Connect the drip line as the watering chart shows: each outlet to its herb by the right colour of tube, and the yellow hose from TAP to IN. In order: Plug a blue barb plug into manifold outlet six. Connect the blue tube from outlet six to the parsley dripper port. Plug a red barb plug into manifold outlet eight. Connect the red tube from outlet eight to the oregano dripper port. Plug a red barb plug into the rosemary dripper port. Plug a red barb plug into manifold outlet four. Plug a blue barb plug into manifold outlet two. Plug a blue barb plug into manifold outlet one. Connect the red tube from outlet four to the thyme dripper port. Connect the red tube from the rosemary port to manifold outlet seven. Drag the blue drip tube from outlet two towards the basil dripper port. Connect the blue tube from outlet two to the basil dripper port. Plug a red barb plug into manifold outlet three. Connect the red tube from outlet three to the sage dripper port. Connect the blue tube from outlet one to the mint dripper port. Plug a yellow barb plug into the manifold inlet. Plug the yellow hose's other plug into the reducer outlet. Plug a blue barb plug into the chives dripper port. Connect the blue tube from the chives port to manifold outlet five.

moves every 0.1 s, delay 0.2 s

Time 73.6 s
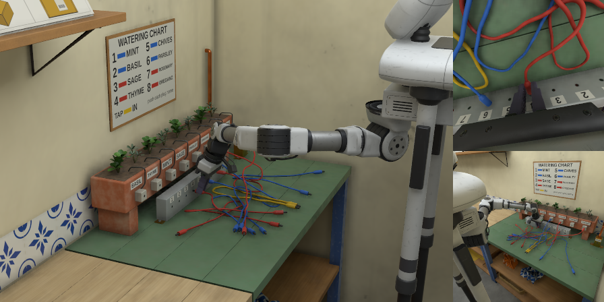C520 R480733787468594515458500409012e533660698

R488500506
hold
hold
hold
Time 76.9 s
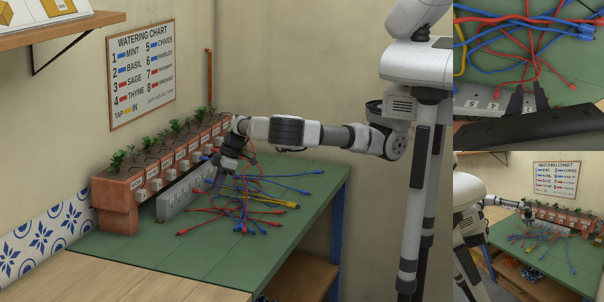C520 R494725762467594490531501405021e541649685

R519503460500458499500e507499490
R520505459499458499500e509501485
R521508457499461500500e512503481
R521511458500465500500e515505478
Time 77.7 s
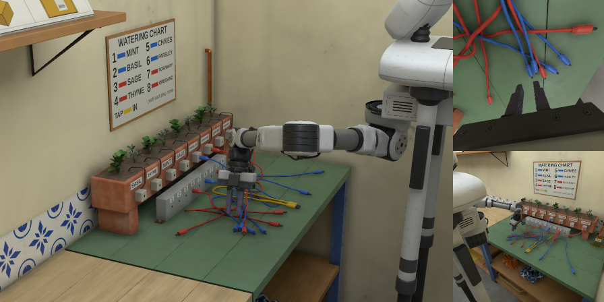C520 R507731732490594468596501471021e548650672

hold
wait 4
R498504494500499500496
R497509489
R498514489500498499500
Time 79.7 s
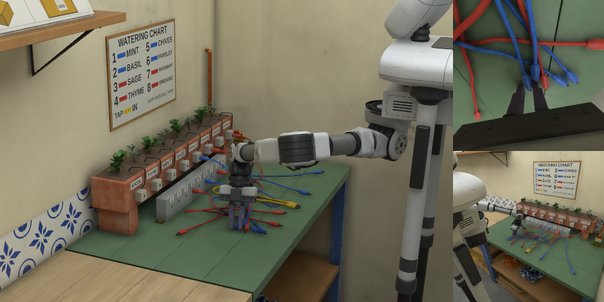C520 R509742733492594467597500476017e546657673

hold
hold
hold
hold
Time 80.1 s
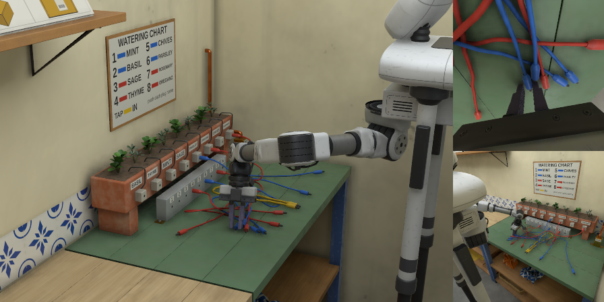C520 R509742733492594467597500476017e546657673

hold
hold
hold
R501500506
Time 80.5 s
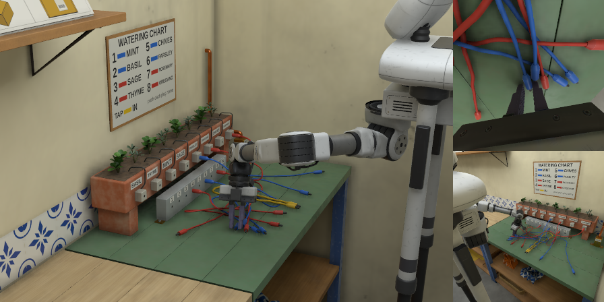C520 R509742733492594467597500476017e546657673

R503500512500500500483
R502501510
R501501504
hold
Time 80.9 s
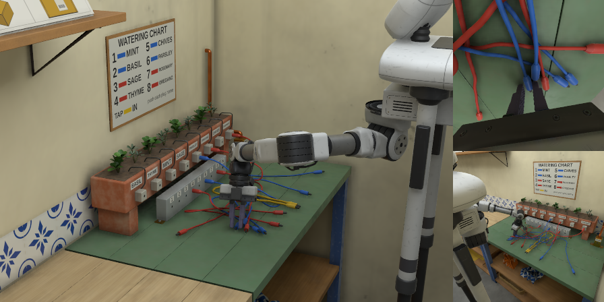C520 R509742736492594467597500476017e544658675

hold
hold
hold
hold
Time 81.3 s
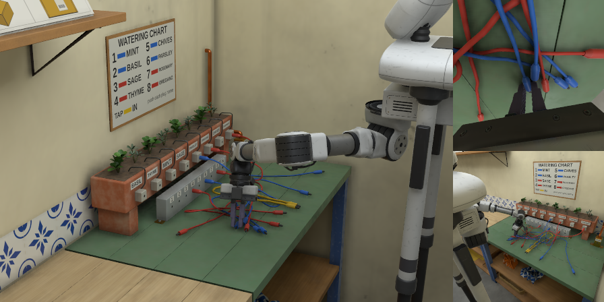C520 R510742736492594467597500476013e544658675

R500487504
R501472508e501483502
R503457517500502500500e499475508
R505448526502504500500e499473510
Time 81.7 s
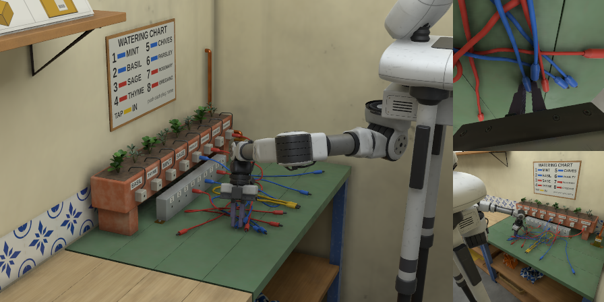C520 R509739737492594468597500476013e545655676

R506444533506506498500e500477509
R507444537511507496500e502483504
R509449544514508495500e498489509
R510456552513509495500e492493516
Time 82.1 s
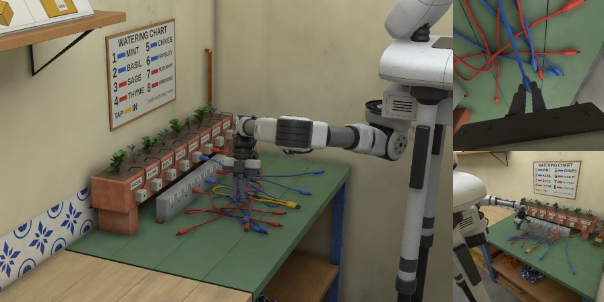C520 R512718748492596473595500470013e545646679

R512465559510509496500e485494528
R513473562506509497500e481493539
R514479565503510499500e479493549
R514484566501511500500e481493555
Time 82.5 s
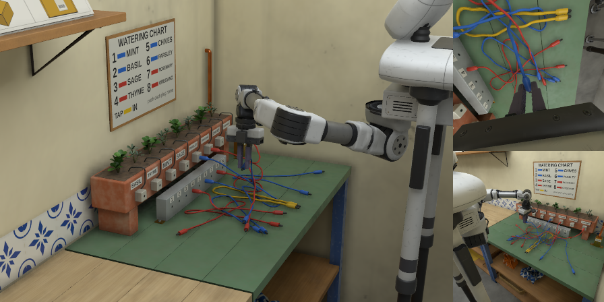C520 R517702767495599489592500460013e542643686

R515488567501511500500e484494560
R515490567501511500500e488496562
R515492568501512500500e492497563
R515494568500513500500
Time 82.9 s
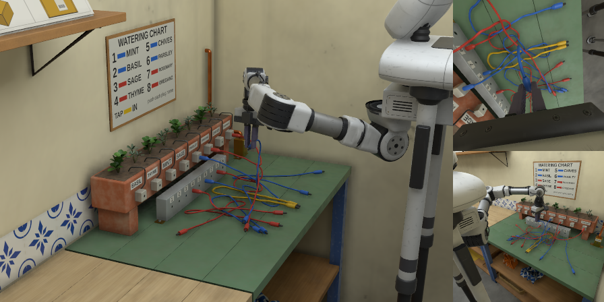C520 R523695793496600492584499446013e534640708

R515496568500513501500
R515498568501513501500e505504565
R515499568501513500500e511503565
R515499568501513501500e516505565
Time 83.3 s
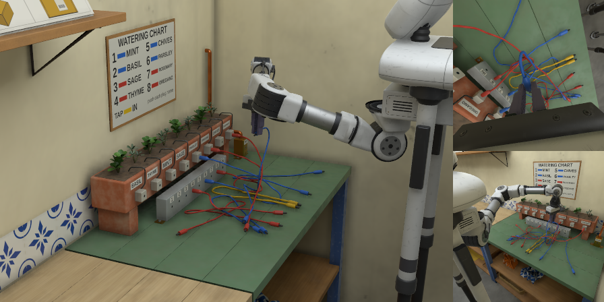C520 R532692825494600492572499431013e534640743

R516500568500514502500e522506567
R517501567498515504500e530506569
R516500568496516507500e541506572
R511500563495516510500e549505570
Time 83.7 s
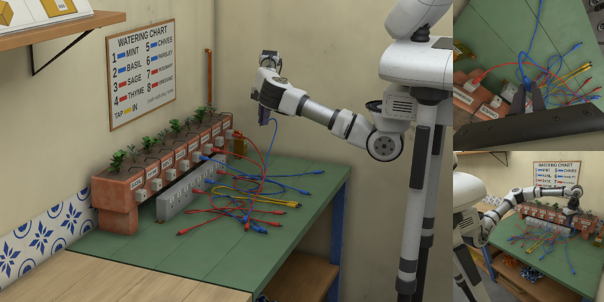C520 R539691853492599493557499418013e544643771

R495500538495516512500
R477500507496515512500
R462499473498515509500
R459500452498515505500e462487445
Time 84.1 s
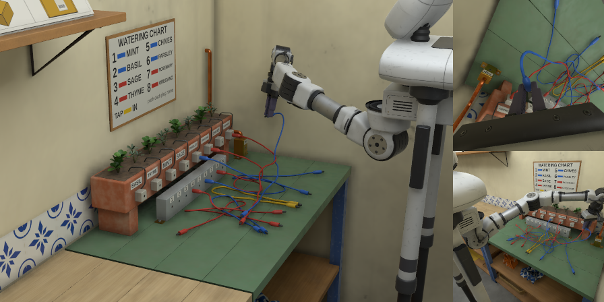C520 R543692873479597489540499408013e558644789

R462500440498515505500e461483433
R466501438498514506500e468484431
R469501437498514507500e473491430
R471502436498513508500e476501429
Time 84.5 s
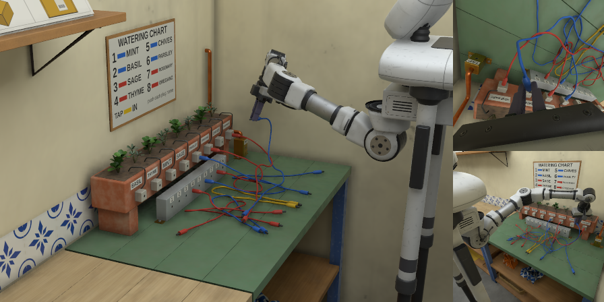C520 R526691854464593494517500401013e542638764

R472503436499512507500e482503427
R472504436499512505500e487509427
R472505436499512501500e491518426
R472507437499511497500e497520428
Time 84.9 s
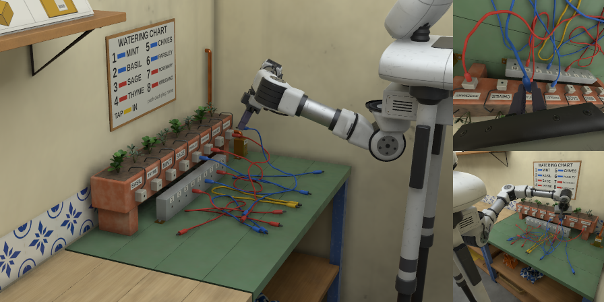C520 R513692828454589501498500400013e533639734

R472510437499511493500e504516432
R473512438499510491500e509516437
R474515438499510491500e512518443
R474520439498510493500e514520448
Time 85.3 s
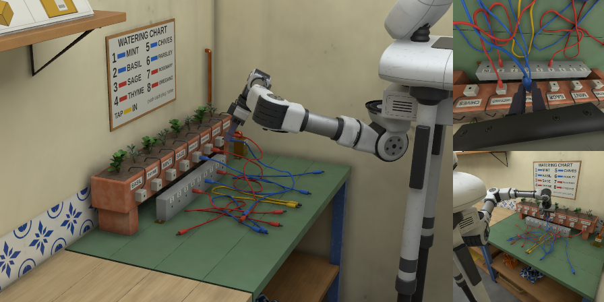C520 R500695802459591507482500402013e534646705

R474526442499509496500e515522454
R475533446499508498500e516525458
R478544453499508499500e515528465
R480551460500507500500e513530473
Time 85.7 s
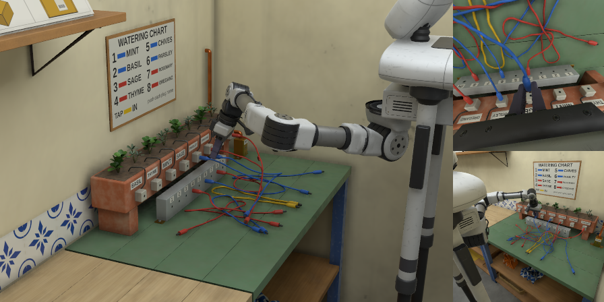C520 R489704778467594511469500405013e539656685

R480553468500506500500e510529481
R478549474500505500500e506527489
R478538485
R481526493
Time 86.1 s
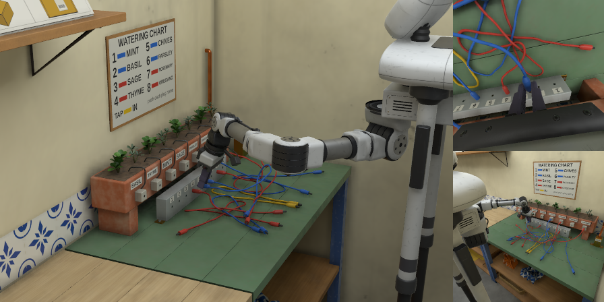C520 R479725763469594514460500409013e543667676

R489513499
hold
hold
hold
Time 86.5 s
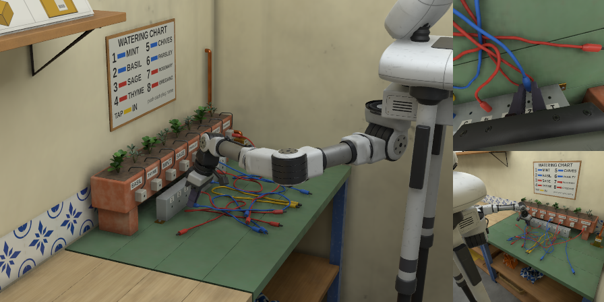C520 R473734760469594514458500409013e542672678

R500500500500501500500
hold
hold
hold
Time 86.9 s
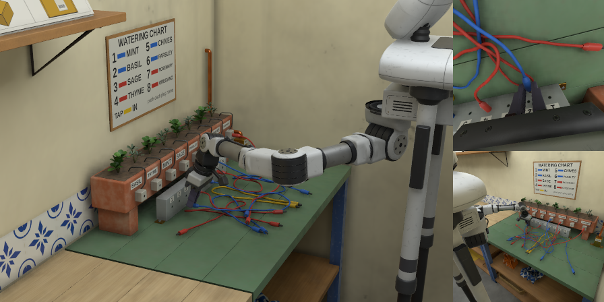C520 R473734760469594514458500409013e542672678

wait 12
R495499505501500501500
R490499510501500502500
R488499512501500503500
R489499511501500503500e495498508
R491499508
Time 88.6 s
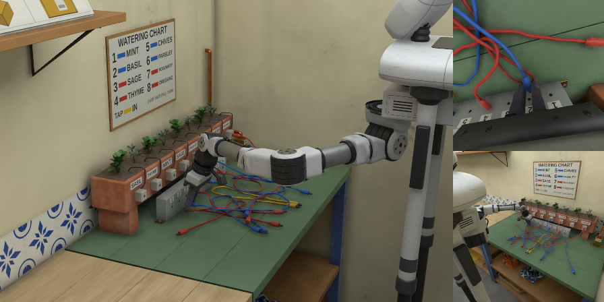C520 R470734763468593515458500409013e541673680

R493499504
R494500503500500501500
R493500503
R493500503
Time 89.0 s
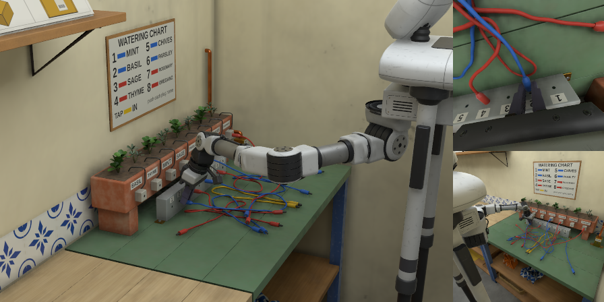C520 R467733765466593516458500409013e539672683

R493499503
R494499502
hold
hold
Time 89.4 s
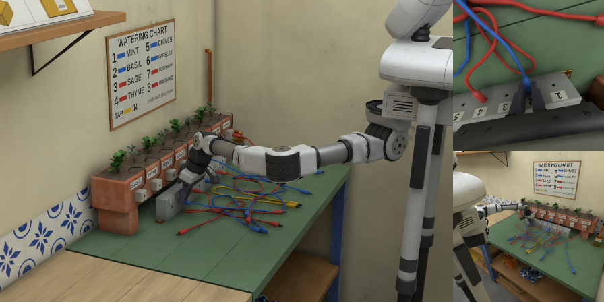C520 R465733766466593515458499409013e538672685

R498499501
R499499500501500501510
R500499500501500501506
hold
hold
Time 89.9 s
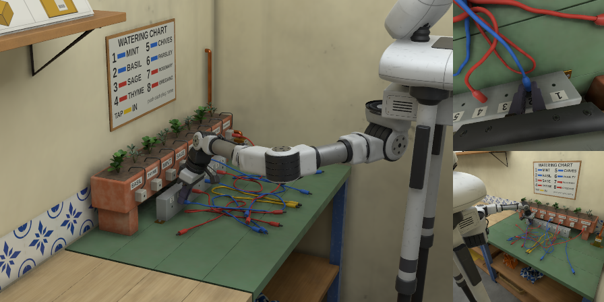C520 R465733766466593516458500409013e538673684

hold
hold
hold
R505500498
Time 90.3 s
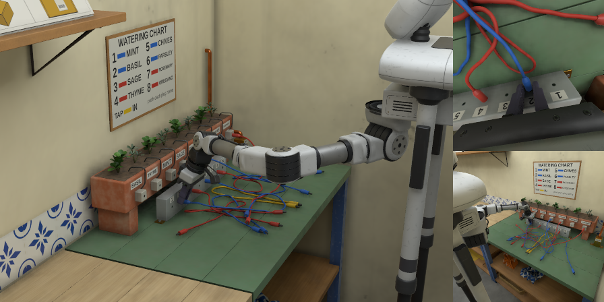C520 R465733766466592516458500409019e539673684

R509500496500500500481
R508501496
hold
hold
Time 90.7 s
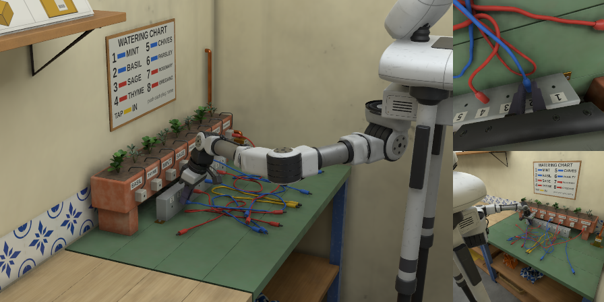C520 R468733765465592516458500409013e540673682

hold
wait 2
R498500501
R495500502
R494499503
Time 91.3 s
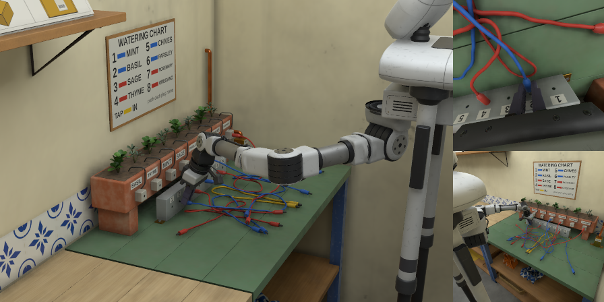C520 R468733765466592516458500409013e540673682

R493500503
R492500503
R493500503
R493500503
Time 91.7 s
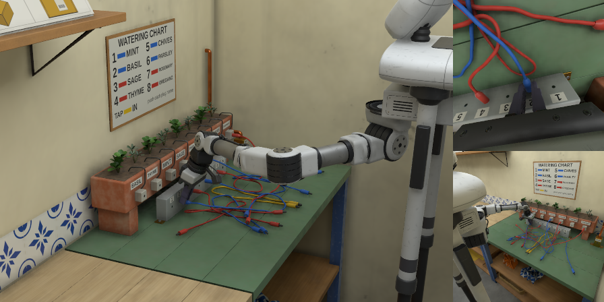C520 R466733766466593516458500409013e539673684

hold
hold
hold
hold
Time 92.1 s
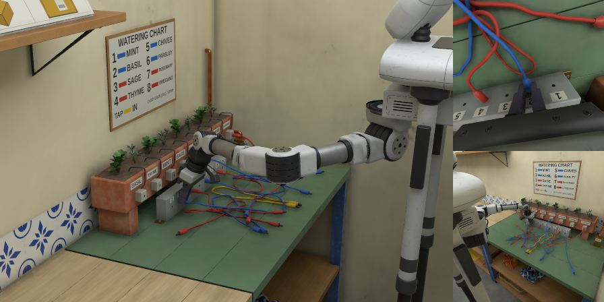C520 R466733766467593515458500409013e538673684

hold
hold
R497501501
R500501500501501503510e502497496
R500501500501501502506
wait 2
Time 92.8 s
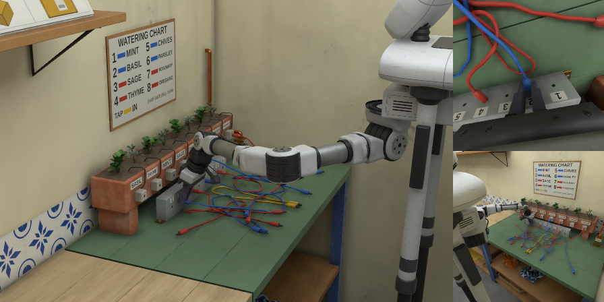C520 R466733766466592516457500410013e539672683

hold
hold
R501499500
R504500499
R506500497
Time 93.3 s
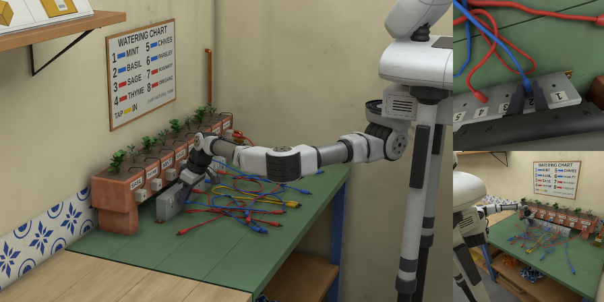C520 R466733766465592516457500410019e539672683

R505500497
hold
hold
R500500500500500500481
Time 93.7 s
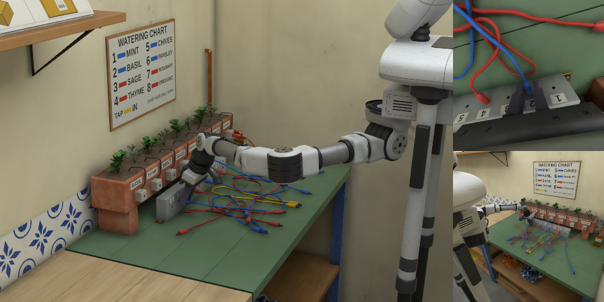C520 R468733765465592516457500410019e540672682

hold
hold
hold
hold
hold
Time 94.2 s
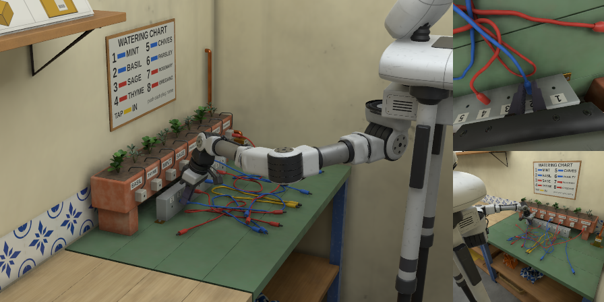C520 R468733765465592516457500410013e540672682

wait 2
R499500501
R497500502
R495500503
R492500504
R490500504
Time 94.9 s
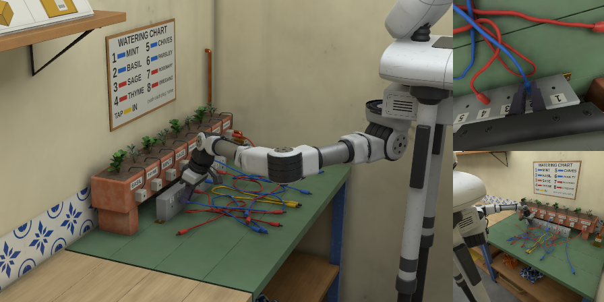C520 R468733765466593516457500410013e540672682

R489500505
hold
hold
R497500501
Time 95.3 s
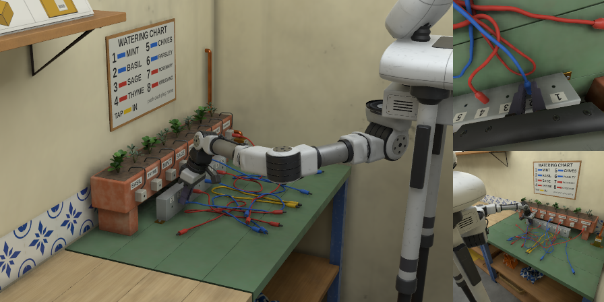C520 R467733766467593515457500410013e539672684

R501500500
R502500500
R502500500
hold
